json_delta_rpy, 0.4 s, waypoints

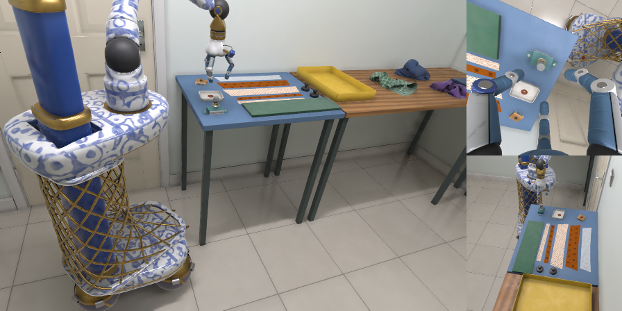R 427 -88 970, 2 0 -100, -74 67 -1, 74, tips 0 -45 147, 39 23 146, -39 22 147. Base. Camera -520 -862 1404, 69 47 -56, 61 -79 10

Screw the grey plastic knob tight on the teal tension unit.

{"arm": {"position": {"x": -50.2, "y": 12.5, "z": 28.5}, "rotation": {"roll": 0.2, "pitch": 0.8, "yaw": 0.0}, "thumb": {"thumb_x": 0.0, "thumb_y": 0.4, "thumb_z": -1.3}, "index": {"index_x": -0.1, "index_y": 0.0, "index_z": 0.1}, "middle": {"middle_x": 0.1, "middle_y": -0.1, "middle_z": 0.1}}, "base": {"forward": 0.2, "left": 0.0, "turn_left": 0.0}}
